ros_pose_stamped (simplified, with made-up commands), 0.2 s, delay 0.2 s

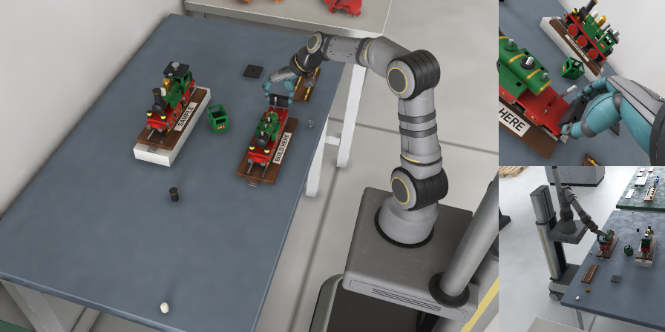R 469 -253 118, 0 0 -100, 100 1 0, 49, tips 13 8 105, 20 69 106, 5 69 105. Base. Camera 183 844 1061, 22 -64 -74, -95 -32 -1
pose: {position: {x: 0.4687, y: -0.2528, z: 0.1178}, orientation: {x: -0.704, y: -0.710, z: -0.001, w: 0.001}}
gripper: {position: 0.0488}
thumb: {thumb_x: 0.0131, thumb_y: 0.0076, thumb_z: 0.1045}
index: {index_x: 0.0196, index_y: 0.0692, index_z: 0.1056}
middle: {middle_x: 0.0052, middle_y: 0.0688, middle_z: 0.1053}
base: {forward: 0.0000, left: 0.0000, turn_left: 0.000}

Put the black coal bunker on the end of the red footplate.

pose: {position: {x: 0.4694, y: -0.2527, z: 0.1087}, orientation: {x: -0.702, y: -0.712, z: -0.001, w: 0.002}}
gripper: {position: 0.0339}
thumb: {thumb_x: 0.0139, thumb_y: 0.0268, thumb_z: 0.1024}
index: {index_x: 0.0190, index_y: 0.0602, index_z: 0.1050}
middle: {middle_x: 0.0046, middle_y: 0.0577, middle_z: 0.1032}
base: {forward: 0.0000, left: 0.0001, turn_left: 0.000}
